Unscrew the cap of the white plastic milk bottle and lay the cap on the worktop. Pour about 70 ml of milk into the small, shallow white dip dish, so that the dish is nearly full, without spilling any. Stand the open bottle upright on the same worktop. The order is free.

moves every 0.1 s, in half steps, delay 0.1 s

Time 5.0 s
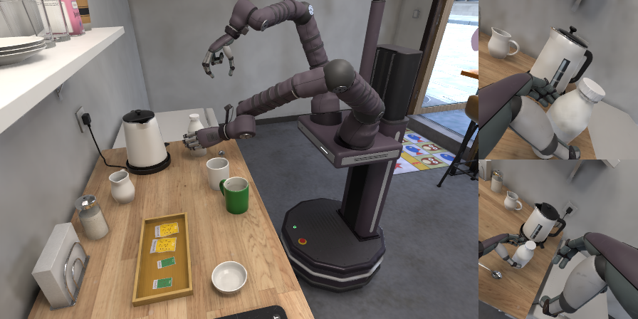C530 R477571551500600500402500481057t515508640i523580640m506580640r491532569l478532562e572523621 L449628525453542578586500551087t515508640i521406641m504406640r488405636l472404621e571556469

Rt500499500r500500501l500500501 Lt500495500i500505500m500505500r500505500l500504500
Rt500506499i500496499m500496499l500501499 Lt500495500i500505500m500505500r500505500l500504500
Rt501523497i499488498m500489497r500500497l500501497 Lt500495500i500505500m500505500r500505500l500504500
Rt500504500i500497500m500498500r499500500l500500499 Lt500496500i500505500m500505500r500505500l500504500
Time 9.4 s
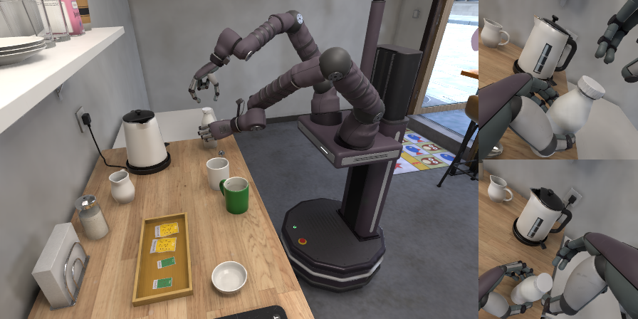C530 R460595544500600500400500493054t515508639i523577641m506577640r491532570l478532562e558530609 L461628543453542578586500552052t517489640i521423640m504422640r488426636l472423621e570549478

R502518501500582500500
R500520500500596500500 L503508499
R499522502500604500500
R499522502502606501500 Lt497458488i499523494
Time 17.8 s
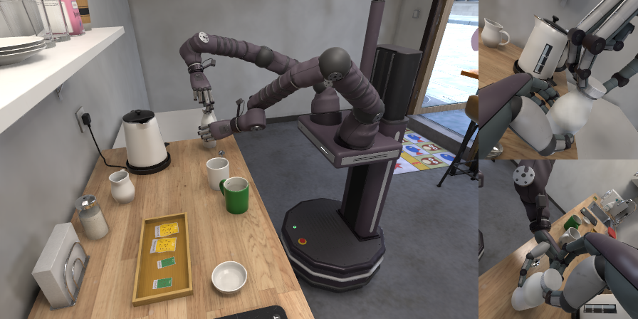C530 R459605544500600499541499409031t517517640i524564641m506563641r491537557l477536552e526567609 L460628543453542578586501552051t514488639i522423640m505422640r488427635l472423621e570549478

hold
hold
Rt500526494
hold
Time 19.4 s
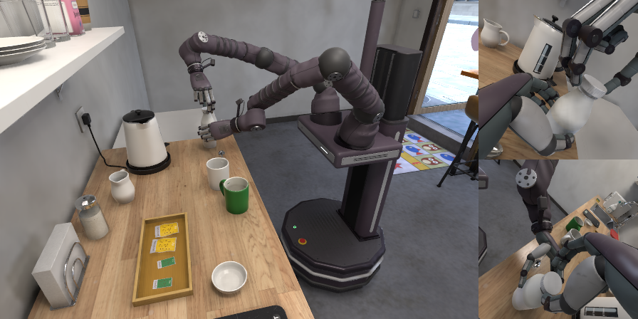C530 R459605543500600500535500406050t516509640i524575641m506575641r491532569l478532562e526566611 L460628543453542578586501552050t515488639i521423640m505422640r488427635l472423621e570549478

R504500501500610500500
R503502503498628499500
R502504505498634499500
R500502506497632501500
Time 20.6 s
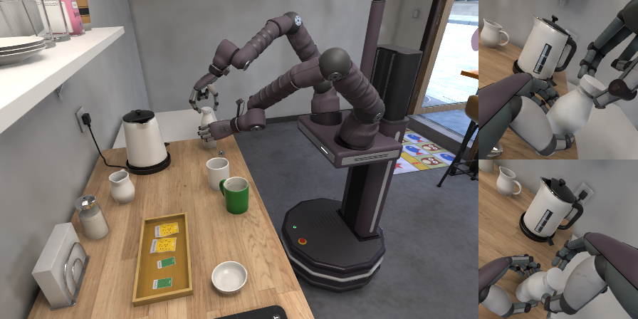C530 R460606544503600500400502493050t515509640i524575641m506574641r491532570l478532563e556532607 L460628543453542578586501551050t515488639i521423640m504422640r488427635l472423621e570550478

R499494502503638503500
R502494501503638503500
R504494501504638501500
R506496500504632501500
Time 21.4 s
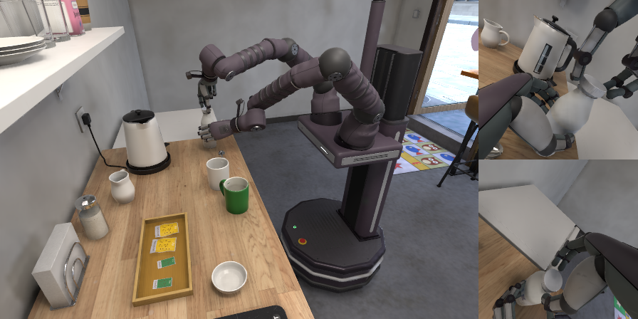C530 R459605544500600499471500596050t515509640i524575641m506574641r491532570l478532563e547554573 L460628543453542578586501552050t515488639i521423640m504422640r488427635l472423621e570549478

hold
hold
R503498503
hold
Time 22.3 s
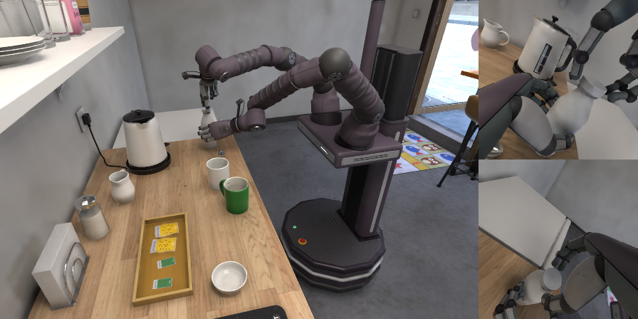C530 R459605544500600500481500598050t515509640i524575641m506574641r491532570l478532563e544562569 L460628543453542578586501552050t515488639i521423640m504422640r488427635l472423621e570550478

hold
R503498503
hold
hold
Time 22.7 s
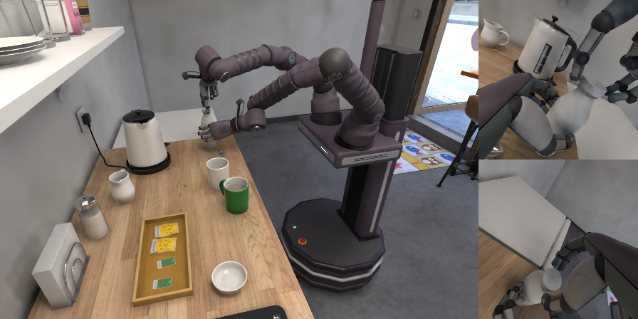C530 R459605545500600500481500598050t515509640i524575641m506574641r491532570l478532563e544562569 L460628543453542578586501552050t515488639i521423640m504422640r488427635l472423621e570550478

R499496502t500504500i500494500m500495500
R497496501
R497496501i500494500m500495500
Rt500502500i500494500m500495500
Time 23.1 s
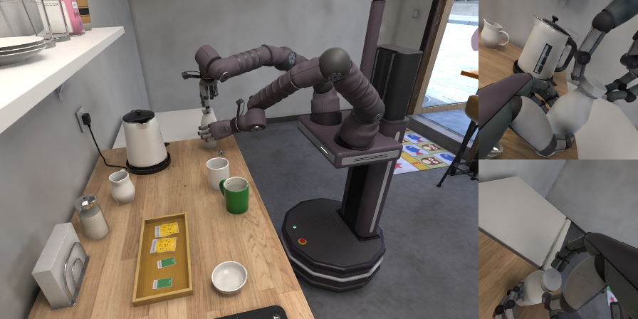C530 R459605545500600500481500598043t515512640i524570641m506571641r491532570l478532563e544562569 L460628543453542578586501552050t515488639i521423640m504422640r488427635l472423621e570550478

Ri500494500m500495500
R501498503499496502500t500503500i500494500m500495500
R501498503499478502500t500504500i500498500m500495500
R500496500499454502500t500501499i499498499m500499499
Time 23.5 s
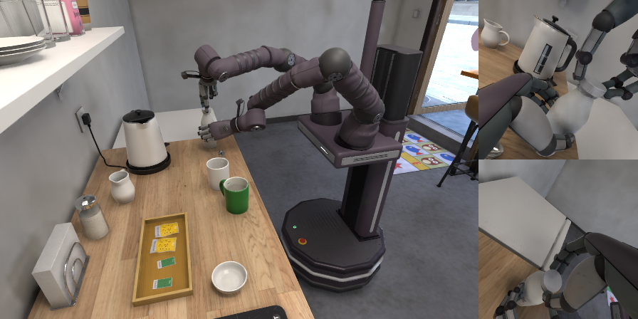C530 R459605544500600500481500598036t515514640i524564641m506565641r491532570l478532563e544563568 L460628543453542578586501552050t516488639i521423640m504422640r488427635l472423621e570549478

R502496501500422500500t500508499i499495498m500497498r500500499l500500499
R502496501500396500500t500515497i499491497m500494497r500500496l500500497e564376575
R503496503500376500500t500519497i499490497m500492497
R504496501498366499500r500500496l500500497
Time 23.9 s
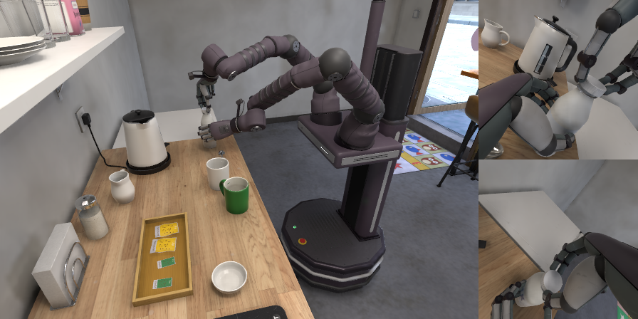C530 R458605544500600500443500582033t516515639i524563641m506564640r491532568l478532561e553544579 L460628543453542578586501552050t516488639i521423640m504422640r488427635l472423621e570549478

R504496501497360501500t500519497i498489497m500491497r500501496l500501497
R504494499497356501500l500501497
R504494499499360502500r500501497l500501497
R504494499499364502500r500501497l500501497
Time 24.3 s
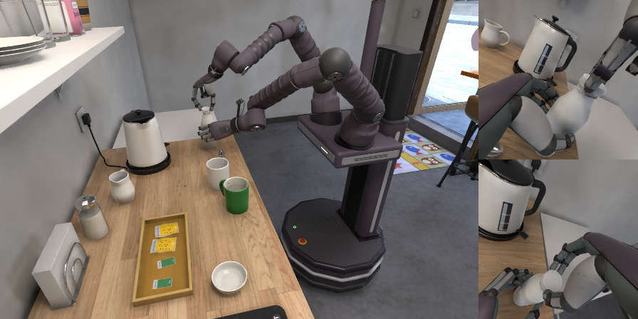C530 R458605544501600500402501521032t516516640i524563641m506563640r491533563l478533557e558532598 L460628543453542578586501552050t516488639i521423640m504422640r488427635l472423621e570549478

R503494499499372504500
R503492499497376503500r500501497l500501497
R501492498497380503500
R500492500497382501500r500501498l499501498
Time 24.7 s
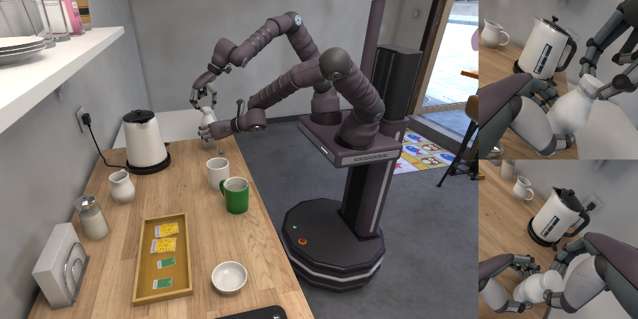C530 R459605544501600501408501461032t515516640i524563641m506564640r491534560l478534554e556532610 L461628543453542577586501552050t516488639i521423640m504422640r488427635l472423621e570549478

R502494501496382501500
R502492501496376499500t503519496r500502499l499501499
R502492501496366499500
R501492503496368499500
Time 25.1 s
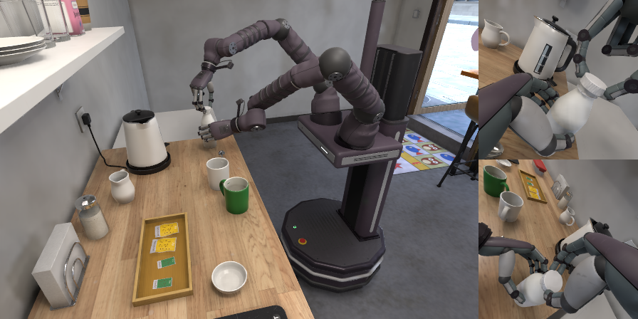C530 R459604543500600502457501410032t515516640i524562641m506563640r491536558l477535552e540545621 L460628543453542577586501552050t516488639i521423640m504422640r488427635l472423621e570549478

R503496503496376499500
R502500505496406499500 Lt502460488i498524494m501513497r500504500
R504502506498442499500
hold
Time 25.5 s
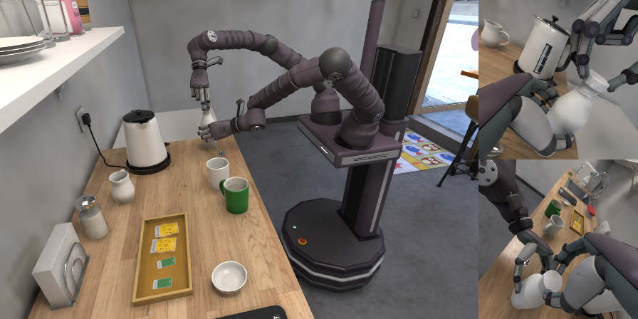C530 R459603543499600500513500401032t516516640i524562641m506563640r491536558l477535552e531557616 L460629543453542577586501552050t516488639i521423640m504422640r488427635l472423621e570549478

hold
hold
hold
hold
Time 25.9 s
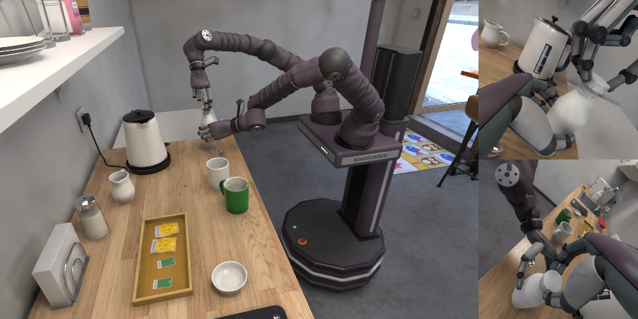C530 R459603544500600500524500403032t516516640i524562641m506563640r491536558l477535552e529560613 L460629543453542577586501552050t516488639i520423640m505422640r488427636l472423621e570549478

hold
hold
R503500497
hold
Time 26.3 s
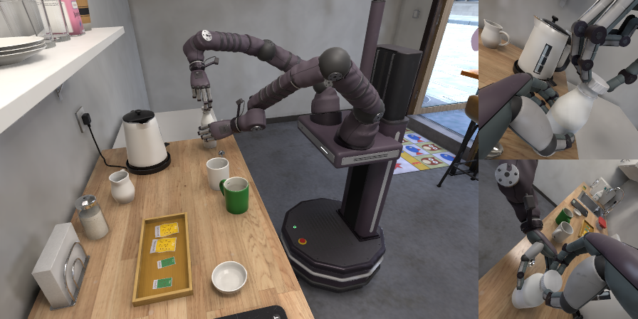C530 R459603544500600500524500403032t516516640i524562641m506563640r491536558l477535552e529560612 L460629543453542577586501552050t516488639i520423640m505422640r488427636l472423621e570549478

hold
hold
R502498501 Lt501460488i499524494r500503500
hold
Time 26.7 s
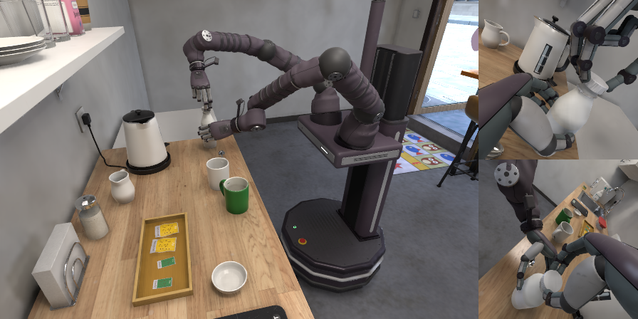C530 R459603543500600500524500403032t516516640i524562641m506563640r491536558l477535552e529560612 L460628543453542577586501552050t516488639i520423640m505422640r488427636l472423621e570549478

hold
R502480501t501523495i498488496m499490496 L502502501t501462489m500513496
R502464501t502534491i497482493m499484493l501500501 L502498501t501464491i499522495m500512497
R496456501500510500500t502535490 Lt501466491i499521495m500511497
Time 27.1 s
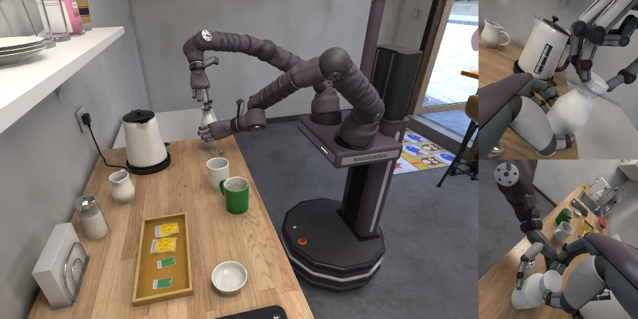C530 R459603543500600500524500403032t516516640i524562641m506563640r491536558l477535552e529560612 L460628543453542577586501552050t516488639i521423640m505422640r488427636l472423621e570549478

R487460502500520500500t502536489i497480492m500482492 Lt501467492i499520496r500502500
R480470503500530500500 L502498501t501468492
R473482503500536500500 Lt500469493i499519496m500510497
R471492502500540500500 Lt501470493r501503499
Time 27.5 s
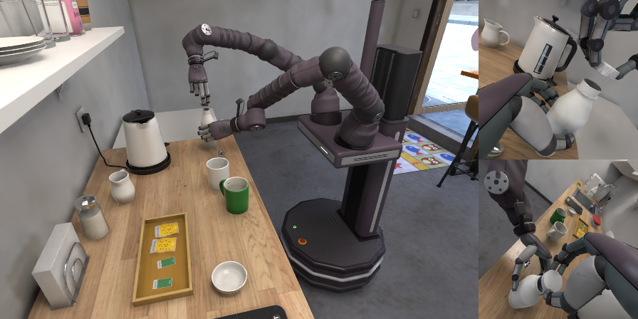C530 R457597543500600500517500401031t515516639i524562641m506563640r491536558l477536552e530559609 L460628543453542577586500552051t515488639i521422641m505422640r487426636l472423621e570549478

R470496502500542500500 L503496499
R470496502500542500500e505494510 L505486485
R470496502499542502500e505494510 L512470466r500505499
R471502502499542502500 L517444440
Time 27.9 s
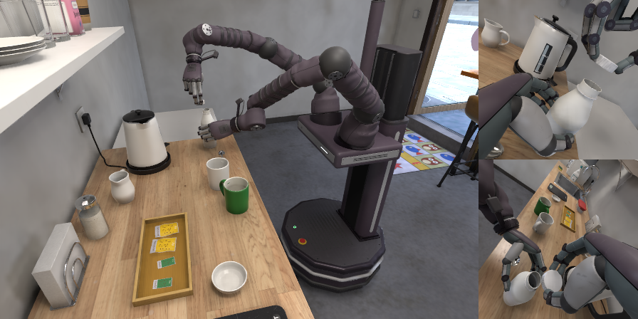C530 R452596543500600500495500400031t515516639i524562641m507563640r491536558l478536552e531557610 L461628543453542578586500552051t515488639i521422641m504422640r488426636l472423621e571549478

R474512501499542502500 L522424421
R476538502500540500500 L526410405t502470493r501504500
R480566501500538500500 L529404396
R487594502500532500500 L531402392
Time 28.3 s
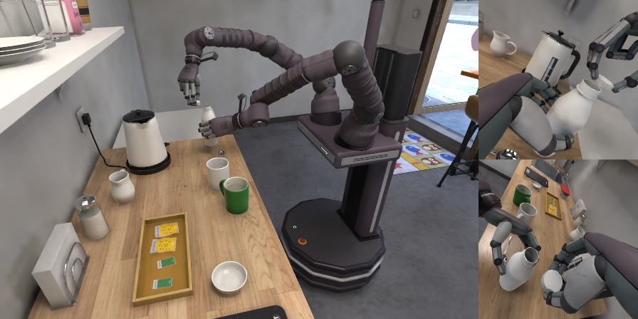C530 R447598543500600500472500404031t515516639i524562641m507563640r491536558l477536552e532555612 L463619532453542578586500552052t515489639i520422641m504422640r487426636l472423621e581543474

R491610501499526502500 L532402390r500503499
R497616503499522502500 L534408385498496499500
R499620502499520502500 L536418379496492499500
R499618504500520500500 L538438371493488495500
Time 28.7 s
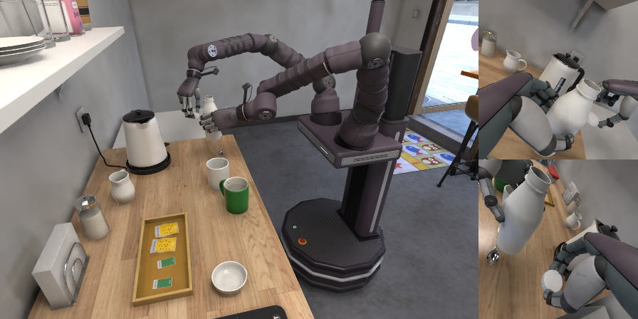C530 R445613543500600500458500409031t515516639i524562641m507563640r491536558l478536552e532555616 L468604515453543577585500552052t515488639i520422641m504422640r487426636l472423621e596539469

R499616502500520500500 L540456368490482492500
R499608502500518500500 L541474364489478490500
R499598502499514502500t504536489m499482493l499500499 L541484364487474489500
R499582502499510502500 L544490363485472488500
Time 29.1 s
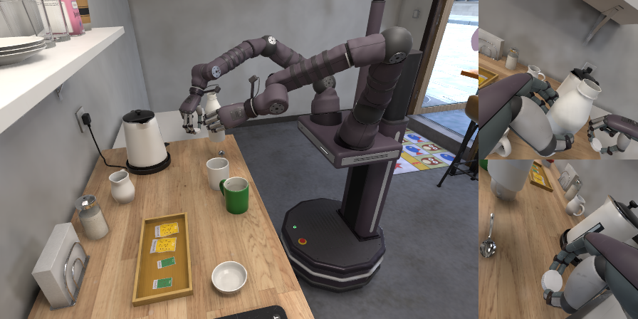C530 R445634543500600500447501415031t515516639i524562641m507563640r491536558l477536552e531557616 L474596491448549570580499560052t515488639i520422641m504422640r487426636l472423621e610534470

R501568503 L544492363485472488500
R502554501 L544492361485472488500
R502542501 L543492360485472488500
R502526501 L543494360483472488500
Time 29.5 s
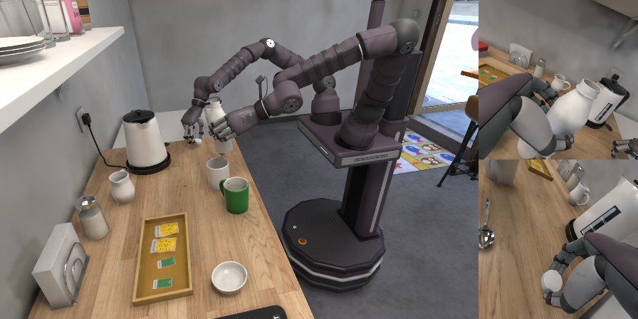C530 R444645543500600500444500417031t516516640i524562641m506563641r491536558l477535552e529560615 L480596469441557557570499572052t515488639i520422641m504422640r487426636l472423621e615530475

L543492360483472488500
L544492361483470488500
L544492361485470488500
L544492361485470488500
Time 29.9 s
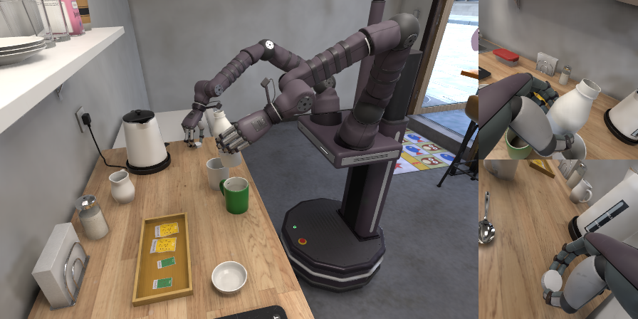C530 R444647543500600500444500417031t516516640i524562641m506563641r491536558l477535552e529560615 L486596449439565545560501580052t515488639i520422641m504422640r487426636l472423621e615528478

L544492361485472488500
L543492360483472488500
L543492360483470488500
L543492360483470488500
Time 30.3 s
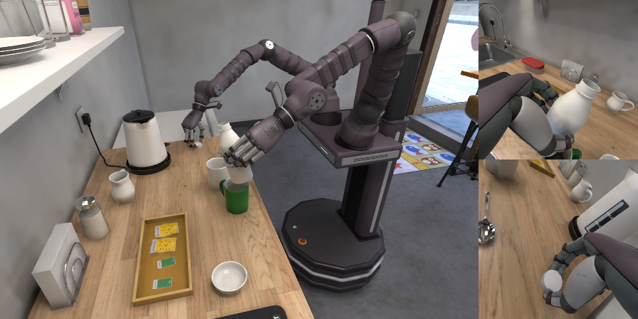C530 R444647543500600500444500417031t516516640i524562641m506563641r491536558l477535552e529560615 L492596427437572530547504588052t515488639i520422641m504422640r487426636l472423621e613527480

L542492362483470488500
L541492359483470488500
L541494359483470488500
L538496361483470488500
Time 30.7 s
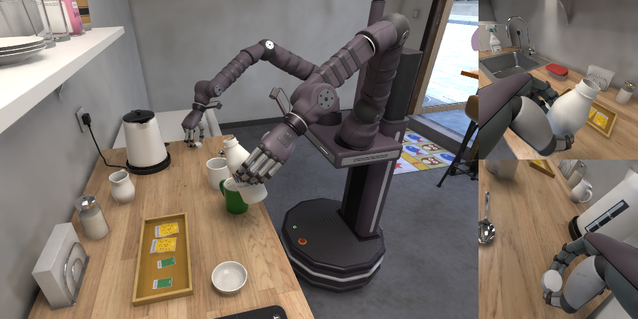C530 R444647543500600500444500417031t516516640i524562641m506563641r491536558l477535552e529560615 L499596401439579512531509595052t515488639i520422641m504422640r487426636l472423621e606529479

L539502363483470488500t503471494r501504499
L535520374481468487500
L532540388482466485500
L525562409480466484500
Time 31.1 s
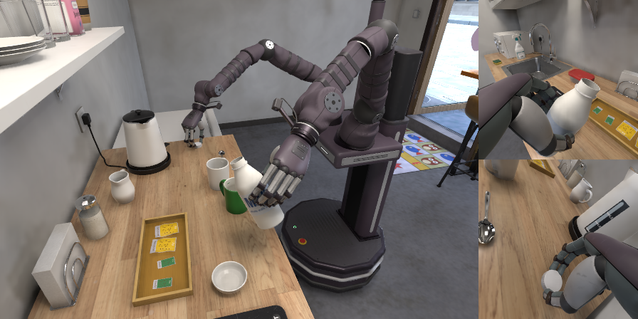C530 R444647543500600500444500417031t516516640i524562641m506563641r491536558l477535552e529560615 L504598382444583498518514597052t516489639i520422641m504422640r488427636l472423621e599532478

L519574426480466484500
L513580441480468486500i500519496r500502500
L511580451480468486500
L509576458481470489500
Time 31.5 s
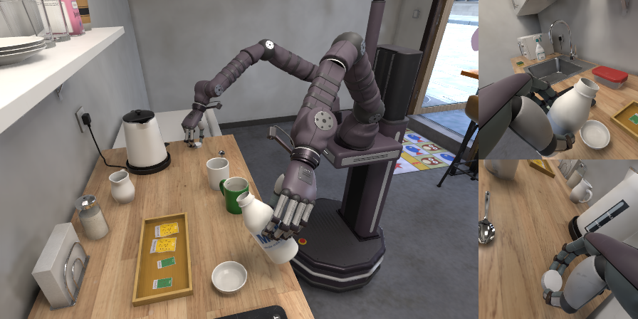C530 R444647543500600500444500417031t516516640i524562641m506563641r491536558l477535552e529560615 L508610367453586481502522598052t516489640i521422641m504422640r488427636l472423621e577541483

L508568467484474490500
L507554475488480491500
Lm500509498r500501500
L506516494495494496500
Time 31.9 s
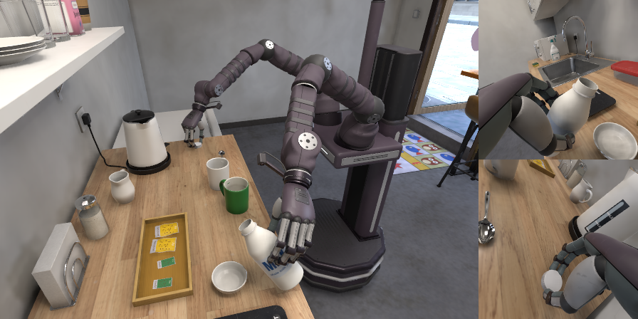C530 R444647543500600500444500417031t516516640i524562641m506563641r491536558l477535552e529560615 L510622360461587468490530595052t516489640i521422641m504422640r488427636l472423621e557557488

hold
Rt502536489i497481493m499482492
hold
hold
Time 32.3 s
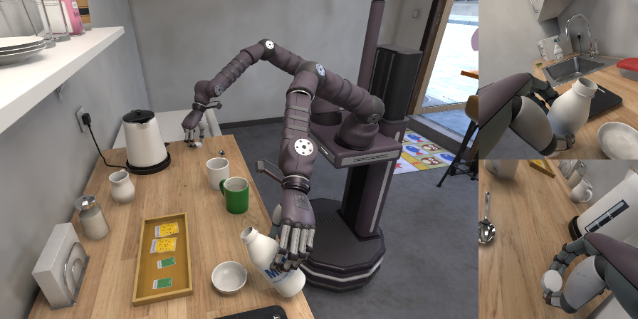C530 R444647543500600500444500417031t516516640i524562641m506563641r491536558l477535552e529560615 L510624359464587466488532594052t516489640i521422641m504422640r488427636l472423621e554561489

hold
L503494503
R501496503
R501496504 L503492503
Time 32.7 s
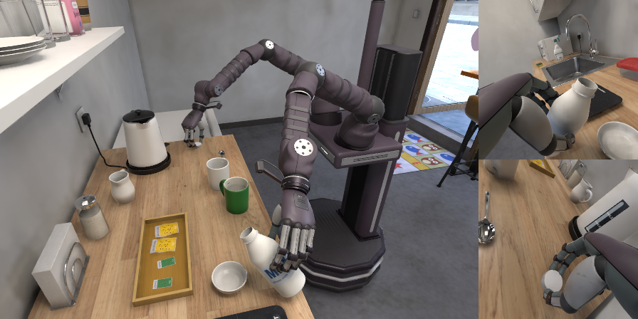C530 R444647543500600500444500417031t516517639i524562641m505563641r491536558l477535552e529560615 L510624359464587465488532594052t516489639i521422641m504422640r488427636l472423621e554561489

Rt502535490m501483492
Rt501527493i497485495m501486494r499500499 L503494503t501470494
Rt500526494m500487494
hold
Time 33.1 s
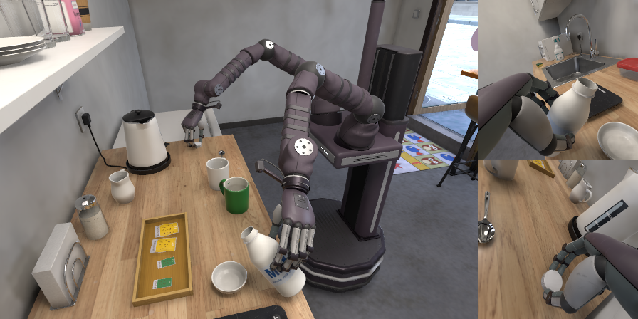C530 R444647543500600500444500417031t515516640i524562641m506563641r491536557l477535552e529560615 L510624359464587465488532594052t516489640i521422641m504422640r488427636l472423621e555561489

Rt501527493m500486494
Rt502524495i498488496m500488495r500500501
R503500503t501510499i499495499m500495499r500500501 L503498503497498490500
R504502501t500499500i500501500m499501500r500500499 L503500503497498480500
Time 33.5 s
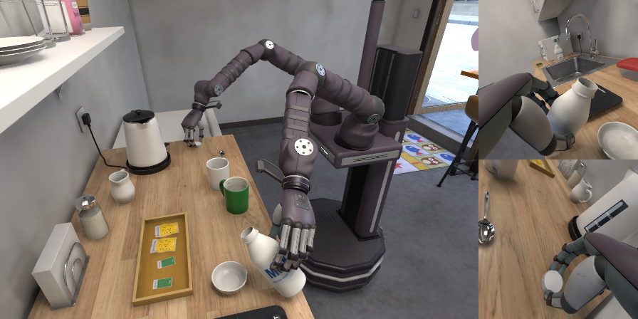C530 R444647543500600500444500417031t514515640i524561641m506563641r490536557l477535552e529560615 L510624359464587465488532594052t516489640i521422641m504422640r488427636l472423621e554561489

Rt500498500i500503500m500503500r500500499 L501504503496496471500
Rt500496500i500505500m500505500 L501506503496496464500e498508493
Rt501489499i500516499m500514499r500498505l501498504 L501510504494496464500
R501496503t501484499i500520499m500519499r501497509l501497506 L501510504495496462500e498512489
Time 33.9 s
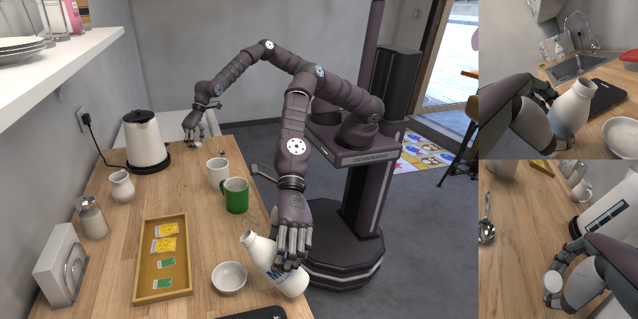C530 R444648543500600500444500417038t514513640i524565641m506566641r490536556l477535552e529560615 L511625359475590464491535593052t516489640i521422641m504422640r488427636l472423621e554562489

R501474503t501490500i500515500m501514500r501497509l501497508 L496510505496496464500e498514487
R501446503i500506500r501499507l500499506 L496510505495496466500e500514483
R504408506r500499505l500499504 L497512503495498468500e495520485
R507380509t500501500l500500503 L501514504494500470500e490524488
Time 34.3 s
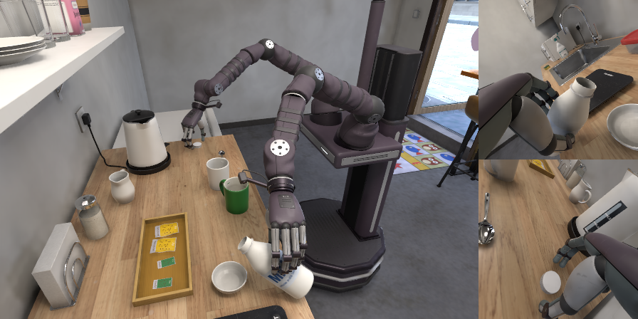C530 R444645543500600500444500417069t515499640i524584641m506583641r491533566l478532560e530559615 L511628359494592462496538592052t516489640i521422641m504422640r488427636l472423621e554564487

R518366521 L501516504495500473500e488528491
R529364536r500500501l500500501 L501514503496500475500
R544380548 L503514503495500479500
R550398556 L501510503496500482500
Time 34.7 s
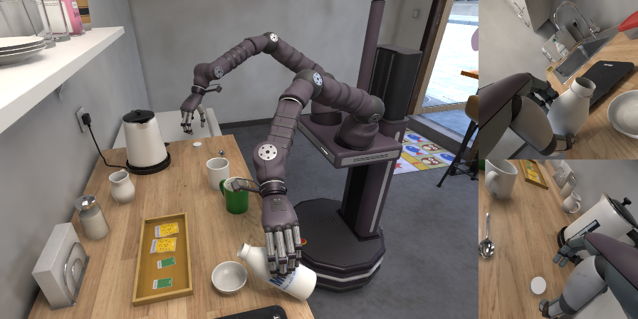C530 R446626546499600500444500417068t515500640i524583641m507584641r491532570l478532563e535551618 L512631359508591459501541591052t516489640i521422641m504423640r488427636l472423621e552567486

R548422554 L501508504495500483500
R540440547 L501506503497500486500
R528460534
L501502503
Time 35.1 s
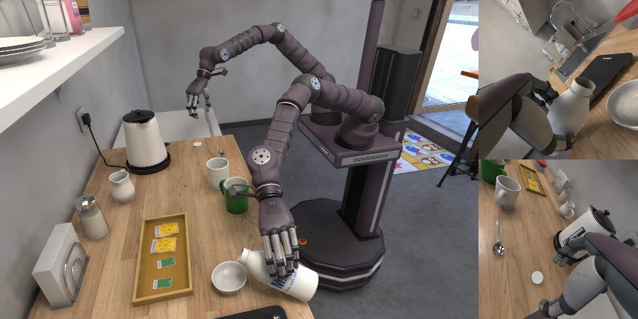C530 R453611554499600500444500417068t515500640i524583641m507584641r491532570l478532563e544542626 L512633359517589458505542591052t516489640i521422641m504423640r488427636l472423621e551571485

hold
hold
hold
L501498503498500495500
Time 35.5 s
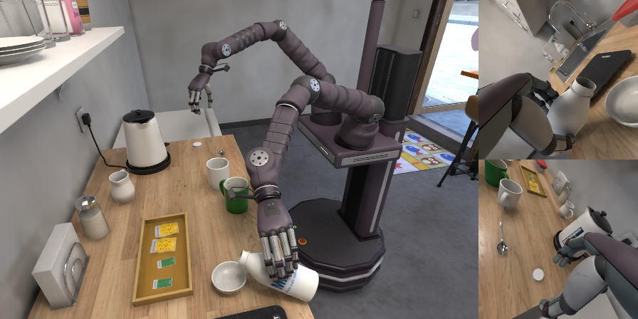C530 R454610556500600500444500417068t515500640i524583641m507584641r491532570l478532563e545541627 L512634359518589457506542590052t516489640i521422641m504423640r488427636l472423621e551571485

L501502504498498489500t500470493
L499506504496496482500
L496510505497496478500
L494510504496496475500
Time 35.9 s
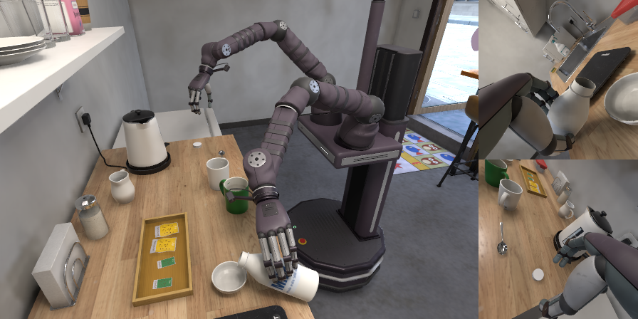C530 R455610556500600500444500417068t515500640i524583641m507584641r491532570l478532563e545541627 L512634359523587457507543590052t516489639i521422641m504423640r488427636l472423621e550573485

L494510506494498475500t502465492i499524495m500514497r500505499l500504500
L494508504494498476500l500506500
L494508504495498479500
L496504505497498484500t501463491i499524494m500513497r500505499l500503500
